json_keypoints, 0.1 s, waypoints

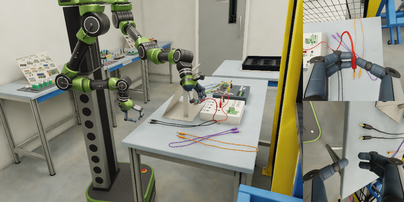R 256 -220 896, 54 0 -84, 84 -1 54, 21, tips 0 -20 130, 12 18 131, -12 18 130. L 619 -355 1068, 50 -1 -87, -33 -93 -18, 5, tips 0 12 127, 12 -10 130, -12 -9 130. Base. Camera 629 -1438 1505, -21 91 -36, 98 20 -7
{"right": {"points": [191.2, -219.4, 996.8, 239.1, -219.6, 884.9, 273.5, -219.9, 907.1], "thumb": [0.0, -19.7, 129.7], "index": [11.5, 18.3, 130.9], "middle": [-11.5, 18.3, 130.3]}, "left": {"points": [559.1, -353.3, 1171.6, 615.0, -366.2, 1065.4, 623.2, -343.2, 1069.9], "thumb": [0.0, 12.2, 127.2], "index": [11.5, -10.3, 129.9], "middle": [-11.5, -9.2, 129.8]}, "base": [0.0, 0.0, 0.000]}

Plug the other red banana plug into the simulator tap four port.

{"right": {"points": [191.1, -219.4, 997.7, 239.1, -219.6, 885.8, 273.4, -220.0, 908.0], "thumb": [0.0, -19.6, 129.7], "index": [11.5, 18.1, 131.0], "middle": [-11.5, 19.1, 130.4]}, "left": {"points": [653.5, -230.5, 1211.7, 738.5, -264.8, 1133.6, 744.7, -245.8, 1134.5], "thumb": [0.0, 5.9, 123.9], "index": [11.5, -4.2, 126.6], "middle": [-11.5, -3.7, 126.8]}, "base": [-0.2, -0.1, 0.002]}
